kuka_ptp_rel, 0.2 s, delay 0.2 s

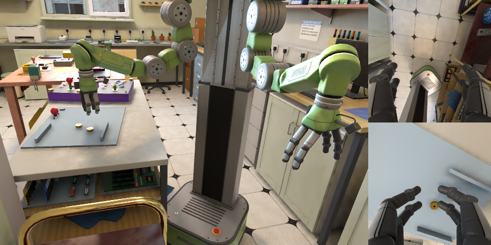R joints 34 -17 70 58 121 147 24, 415 -425 77, -1 0 -100, 45 89 0, 33, tips 18 -25 147, 18 25 146, -18 25 146, -18 -25 147. L joints 38 -11 80 47 113 156 -143, 417 462 138, 0 0 -100, 79 -62 0, 126, tips 18 74 147, 18 -74 147, -18 -74 147, -18 74 147. Torso joints 747. Base. Camera 1109 442 494, -80 -45 -41, -50 86 3

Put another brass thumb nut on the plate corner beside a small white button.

R: PTP_REL {A1 -3.01, A2 4.01, A3 -3.41, A4 -1.60, A5 1.59, A6 -2.20, A7 1.00}
R: GRIP(33.4)
L: PTP_REL {A1 0.03, A2 -0.11, A3 0.10, A4 0.04, A5 -0.01, A6 0.03, A7 -0.04}
